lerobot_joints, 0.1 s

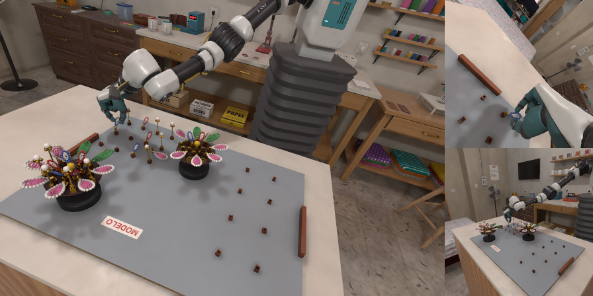R joints 41 35 32 -13 -76 76, 414 -676 62, -14 2 -99, -17 -99 1, 6, tips 15 30 124, 16 59 125, 7 44 71, -10 41 63, -22 40 57. Torso joints 459. Base. Camera 1015 -361 475, -80 5 -60, -7 98 16
{"j1.pos": 40.5, "j2.pos": 34.6, "j3.pos": 32.2, "j4.pos": -13.0, "j5.pos": -75.7, "j6.pos": 76.4, "grip.pos": 6, "thumb_x.pos": 14.9, "thumb_y.pos": 30.4, "thumb_z.pos": 124.2, "index_x.pos": 15.7, "index_y.pos": 59.0, "index_z.pos": 125.5, "middle_x.pos": 6.6, "middle_y.pos": 43.8, "middle_z.pos": 70.9, "ring_x.pos": -10.1, "ring_y.pos": 40.8, "ring_z.pos": 62.8, "little_x.pos": -21.8, "little_y.pos": 40.0, "little_z.pos": 56.7, "t1.pos": 458.6, "forward.pos": 0.0, "left.pos": 0.0, "turn_left.pos": 0.0}

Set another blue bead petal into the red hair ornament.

{"j1.pos": 36.7, "j2.pos": 35.9, "j3.pos": 41.8, "j4.pos": -10.2, "j5.pos": -80.8, "j6.pos": 73.6, "grip.pos": 3, "thumb_x.pos": 15.1, "thumb_y.pos": 32.9, "thumb_z.pos": 123.6, "index_x.pos": 16.4, "index_y.pos": 56.7, "index_z.pos": 124.9, "middle_x.pos": 6.5, "middle_y.pos": 43.6, "middle_z.pos": 71.2, "ring_x.pos": -10.1, "ring_y.pos": 40.8, "ring_z.pos": 63.6, "little_x.pos": -21.5, "little_y.pos": 40.1, "little_z.pos": 56.6, "t1.pos": 458.6, "forward.pos": 0.0, "left.pos": 0.0, "turn_left.pos": 0.0}
